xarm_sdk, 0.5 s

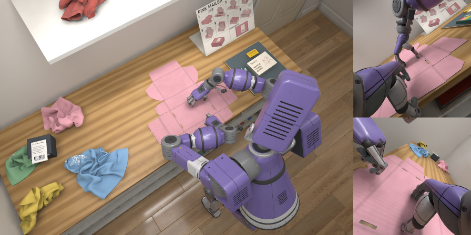R 517 -68 837, 1 1 -100, 14 99 1, 70, tips 16 3 124, 21 89 126, 5 88 125, -12 90 122. L 352 -38 843, 14 -1 -99, -99 4 -14, 31, tips 16 -15 107, 16 -79 108, 6 -44 74, -10 -40 66. Base. Camera 31 455 2212, 32 -24 -92, -57 -82 2
right.set_servo_cartesian([516.7, -68.3, 836.8, 179.6, 0.2, 172.1])
right.set_gripper_position(620)
right.move_thumb(15.7, 3.1, 124.3)
right.move_index(21.3, 88.6, 125.5)
right.move_middle(4.6, 87.8, 124.8)
right.move_ring(-12.4, 89.8, 121.6)
left.set_servo_cartesian([352.1, -38.1, 843.2, -172.0, -0.2, -92.5])
left.set_gripper_position(272)
left.move_thumb(16.3, -15.4, 107.3)
left.move_index(16.3, -78.6, 107.5)
left.move_middle(6.1, -43.6, 74.5)
left.move_ring(-9.9, -40.3, 66.3)
base.move(0.0, 0.0, 0.0)

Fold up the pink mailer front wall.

right.set_servo_cartesian([515.9, -70.3, 819.5, 179.8, 0.0, 172.2])
right.set_gripper_position(598)
right.move_thumb(14.9, 5.4, 124.8)
right.move_index(21.4, 87.6, 125.5)
right.move_middle(4.3, 88.8, 125.5)
right.move_ring(-12.4, 89.7, 121.7)
left.set_servo_cartesian([357.5, -38.9, 825.1, -172.1, -0.2, -92.5])
left.set_gripper_position(276)
left.move_thumb(16.5, -15.5, 107.4)
left.move_index(16.3, -78.7, 107.6)
left.move_middle(6.1, -43.6, 74.6)
base.move(-0.1, 0.2, 0.0)
